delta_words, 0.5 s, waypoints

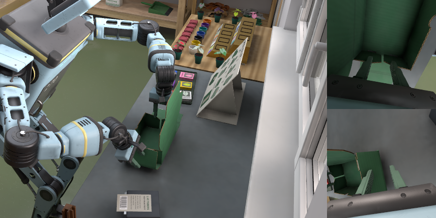R -12 1021 1182, 44 85 29, -25 43 -87, 42. L 73 1028 1485, 1 100 0, -95 1 31, 46. Base. Camera 1108, 4 55 83, 100 -8 0

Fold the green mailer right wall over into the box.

R right 18 up 2 away 65 tipaway 6 cw 5 tipright 11 open 32 L right 1 down 10 away 1 tipleft 1 open 1 B500500500
